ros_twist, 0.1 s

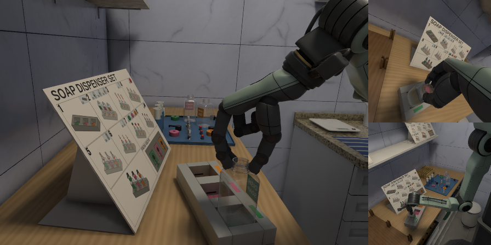R 357 343 155, 1 0 -100, 99 -17 1, 24, tips 18 34 148, 31 77 150, 8 77 150, -14 52 67. Base. Camera 295 766 341, 36 -89 -28, -92 -39 4

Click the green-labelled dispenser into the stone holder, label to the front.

twist: {linear: {x: -0.002, y: 0.000, z: -0.025}, angular: {x: 0.00, y: 0.00, z: 0.00}}
gripper: {position: 0.009}
thumb: {thumb_x: 0.006, thumb_y: 0.065, thumb_z: -0.020}
index: {index_x: -0.003, index_y: -0.034, index_z: -0.006}
middle: {middle_x: -0.006, middle_y: -0.033, middle_z: -0.002}
ring: {ring_x: 0.000, ring_y: -0.001, ring_z: 0.010}
cmd_vel: {linear: {x: 0.000, y: 0.000}, angular: {z: 0.00}}
